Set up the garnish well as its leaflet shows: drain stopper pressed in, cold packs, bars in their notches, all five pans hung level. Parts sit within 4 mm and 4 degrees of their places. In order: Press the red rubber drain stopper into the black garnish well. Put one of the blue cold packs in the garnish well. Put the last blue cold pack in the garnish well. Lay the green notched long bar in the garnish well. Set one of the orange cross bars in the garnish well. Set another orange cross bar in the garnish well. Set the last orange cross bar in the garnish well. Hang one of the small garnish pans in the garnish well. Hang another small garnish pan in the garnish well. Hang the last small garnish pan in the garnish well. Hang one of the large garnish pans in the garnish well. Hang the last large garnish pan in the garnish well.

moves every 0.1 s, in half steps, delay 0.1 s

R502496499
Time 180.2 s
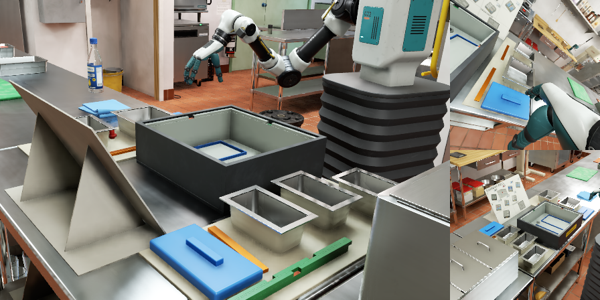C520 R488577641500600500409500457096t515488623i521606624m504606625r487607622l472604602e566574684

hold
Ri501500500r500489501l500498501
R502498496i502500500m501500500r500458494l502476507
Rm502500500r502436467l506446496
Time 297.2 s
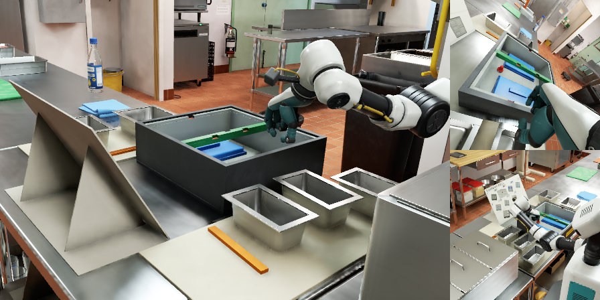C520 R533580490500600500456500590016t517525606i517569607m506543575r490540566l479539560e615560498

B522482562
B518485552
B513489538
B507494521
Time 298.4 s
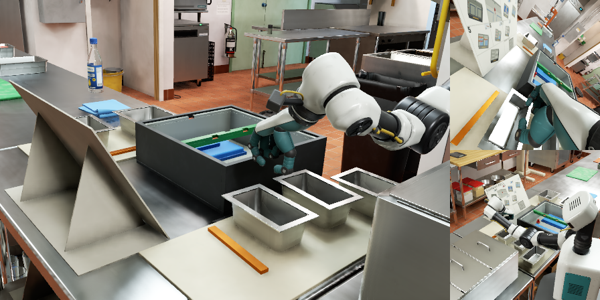C520 R525580451500600500440500580016t517525606i517569607m506543575r490540566l479539560e603560473

hold
R504518502
R502544503
R503568505
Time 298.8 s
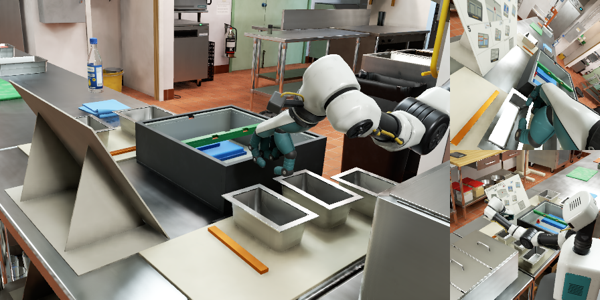C520 R525582451500600500440500580016t517525606i517569607m506543575r490540566l479539560e603561473

R503574505
R505564504
R504546502
R504522502
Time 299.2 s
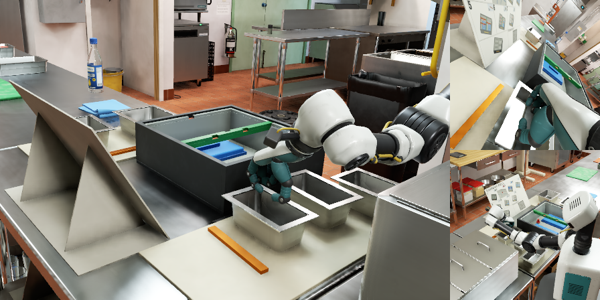C520 R525596452500600500440500580016t517525606i517569607m506543575r490540566l479539560e606566476

hold
R503496501
hold
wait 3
R502516499
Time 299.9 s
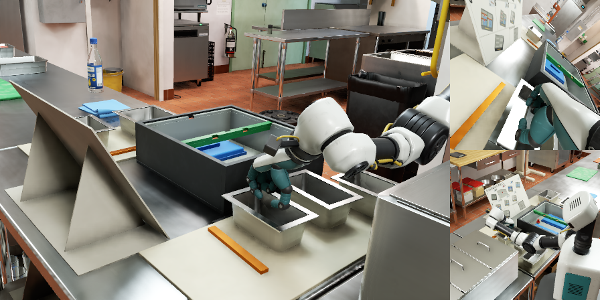C520 R525598452500600500440500580016t517525606i517569607m506543575r490540566l479539560e606567476

R502534499501502502500
R502548499
R503544501
R512532507
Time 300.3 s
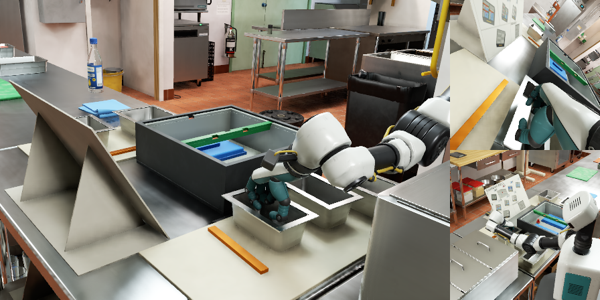C520 R525606451500600501441499580016t517525606i517569607m506543575r490540566l479539560e607568476

R519516514
R529504522
R537498526
R541498528
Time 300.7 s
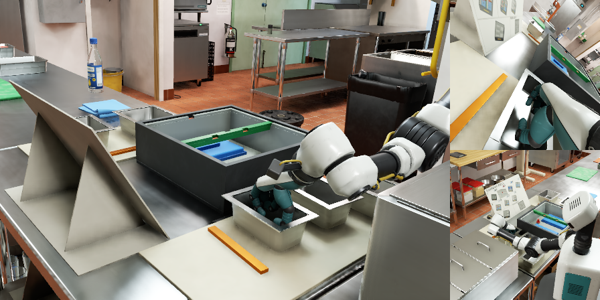C520 R528609454499600501440499580016t517525606i517569607m506543575r490540566l479539560e609573479

R538496528
R535494527
R533496524
R522496514
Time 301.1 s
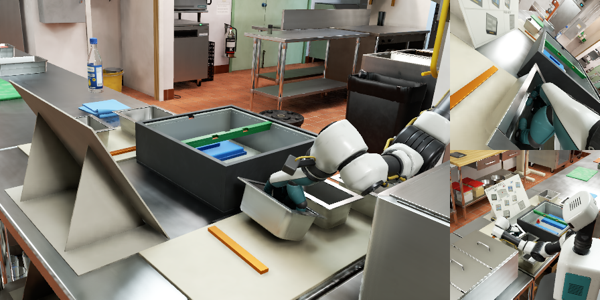C520 R535609459499600500440499580016t517525606i517569607m506543575r490540566l479539560e612580487

R511492505
R503472501
R499450498
R496440498
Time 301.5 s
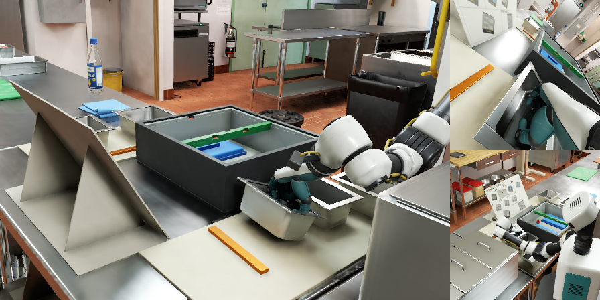C520 R537606461500600501440499580016t517525606i517569607m506543575r490540566l479539560e613582490

R498446497
R499466498
hold
hold
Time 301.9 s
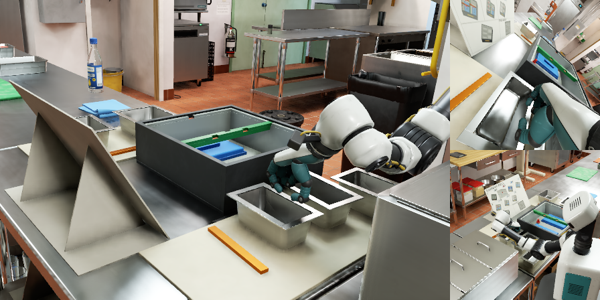C520 R536598460500600500440499580016t517525606i517569607m506543575r490540566l479539560e610578488

hold
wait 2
R489486491
R474478479498498501500
R466476470
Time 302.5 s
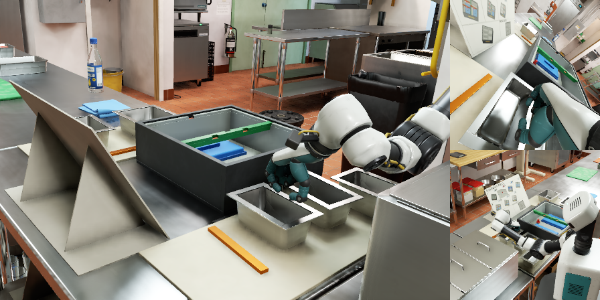C520 R534597459500600500440499580016t517525606i517569607m506543575r490540566l479539560e610578487

R467486472
R478502481
R489516491
R498516497
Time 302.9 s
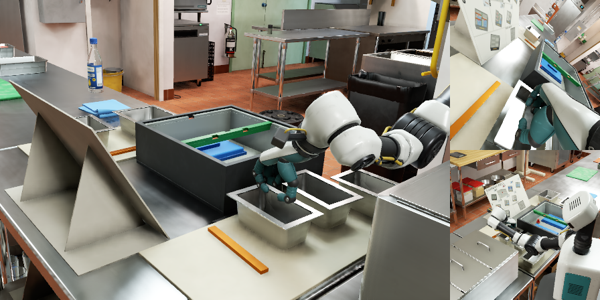C520 R528597454500600500440500580016t517525606i517569607m506543575r490540566l479539560e607571480

hold
hold
hold
hold
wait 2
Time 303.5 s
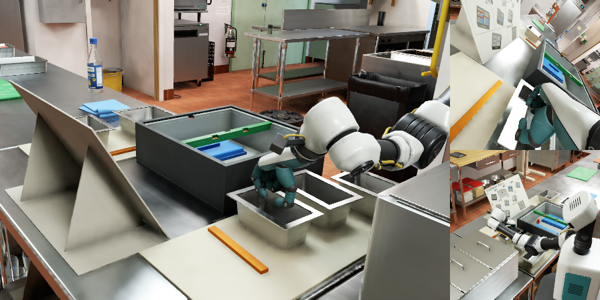C520 R528598454499600500440500580016t517525606i517569607m506543575r490540566l479539560e607571479

R503516501499500498500
R502536499
R503550501
R504544502500498500500
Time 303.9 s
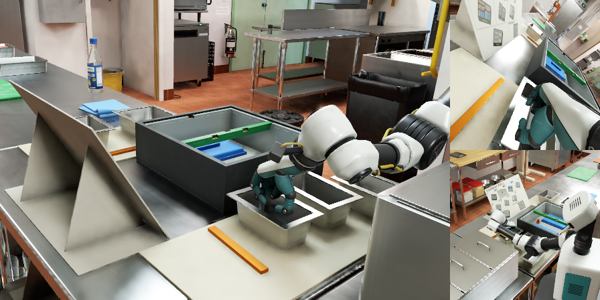C520 R528603453500600499440501580016t517525606i517569607m506543575r490540566l479539560e608571479

R513530508
R522516514
R532502522
R538498528
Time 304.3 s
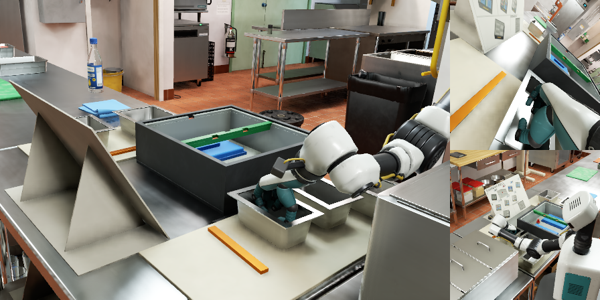C520 R530609455500600500439500579016t517525606i517569607m506543575r490540566l479539560e610575482

R538496528
R534496526
R522496514
R512492507
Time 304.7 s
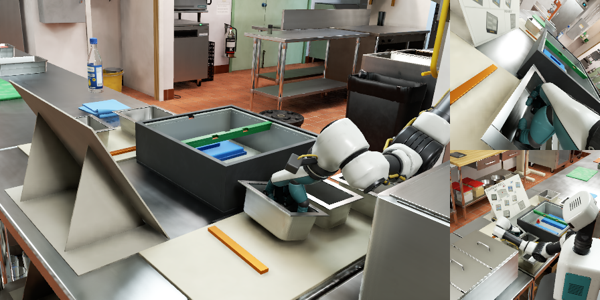C520 R536610460500600500439500579016t517525606i517569607m506543575r490540566l479539560e612581489

R502472499
R499450498
R498440497
R499446498
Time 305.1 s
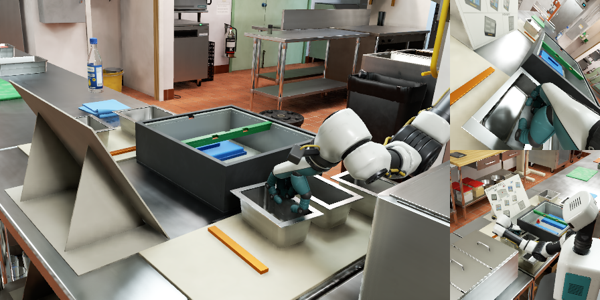C520 R536604460500600500439501579016t517525606i517569607m506543575r490540566l479539560e612581490

R500464500
hold
hold
hold
